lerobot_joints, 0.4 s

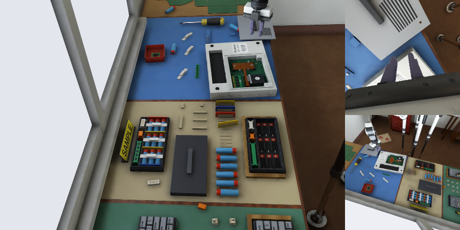R joints 50 93 -97 122 -91 83 -36, 642 75 832, 0 1 -100, -95 -31 0, 26. Torso joints 606. Base. Camera -135 1232 1679, 56 -46 -69, -69 -72 -8
{"j1.pos": 50.3, "j2.pos": 92.8, "j3.pos": -96.5, "j4.pos": 122.2, "j5.pos": -91.1, "j6.pos": 82.6, "j7.pos": -36.0, "grip.pos": 24, "t1.pos": 605.8, "forward.pos": 0.0, "left.pos": 0.0, "turn_left.pos": 0.0}

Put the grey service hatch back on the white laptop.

{"j1.pos": 56.3, "j2.pos": 93.4, "j3.pos": -96.6, "j4.pos": 111.4, "j5.pos": -89.4, "j6.pos": 82.3, "j7.pos": -75.4, "grip.pos": 24, "t1.pos": 598.0, "forward.pos": 0.0, "left.pos": 0.0, "turn_left.pos": 0.0}
